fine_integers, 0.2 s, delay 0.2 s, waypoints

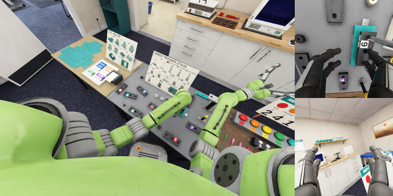R 530 -571 442, 40 -84 37, -84 -50 -21, 126, tips 18 -74 147, 18 74 147, -18 74 147, -18 -74 147. L 426 -137 86, 6 -3 -100, 91 -42 7, 65, tips 19 66 146, 18 -15 147, -18 -15 147, -18 65 146. Base. Camera 98 11 808, 49 10 -86, 19 -98 0
53018,-57117,44179,11299,-9099,19263,12610,1842,-7392,14664,1842,7381,14667,-1842,7380,14667,-1842,-7376,14669,42604,-13694,8575,25923,16626,583,6457,1877,6594,14645,1842,-1463,14653,-1842,-1457,14658,-1842,6460,14641,0,0,0

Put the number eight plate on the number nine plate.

53141,-57181,44092,11344,-9105,19270,12610,1842,-7381,14669,1842,7362,14675,-1842,7362,14675,-1842,-7362,14675,39485,-12219,8735,21866,21701,532,6466,1878,6598,14642,1842,-1543,14640,-1842,-1420,14632,-1842,6462,14659,7,5,4
